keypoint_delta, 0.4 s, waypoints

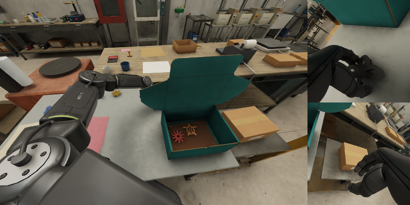R 480 328 61, 0 100 0, 42 0 91, 25, tips 13 21 104, 18 58 105, 3 57 105, -11 58 102, -23 60 91. L 32 562 474, 0 100 0, -97 0 26, 45, tips 13 -10 105, 20 -70 105, 5 -65 104, -9 -36 47, -18 -35 43. Base. Head 25 48. Camera 579, 0 74 67, 100 0 0

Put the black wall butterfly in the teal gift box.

R499500499503500505500499497t500500500i500500500m500500500r500499500l500499500 L499494500515499496486499503t501491499i499507500m500501500r500500500l500500500 B500500500 E499500
